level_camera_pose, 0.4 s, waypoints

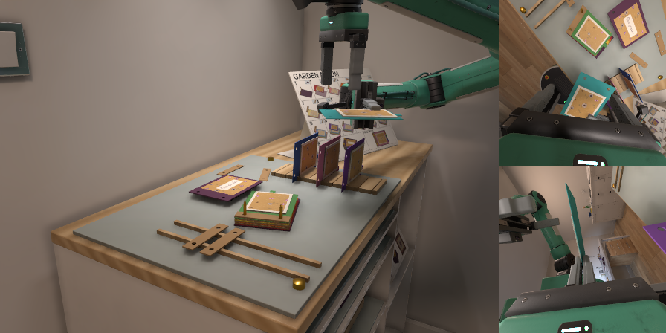R 270 131 851, -3 0 -100, -1 100 0, 4. L 175 62 781, 0 100 0, -24 0 97, 110. Base. Camera 335, 0 29 96, 100 0 0
R568533463497500400499600500004 L544515445500600500476500597110 B500500500

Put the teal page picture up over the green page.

R568533463497500400499600501000 L557522453501600500499500600110
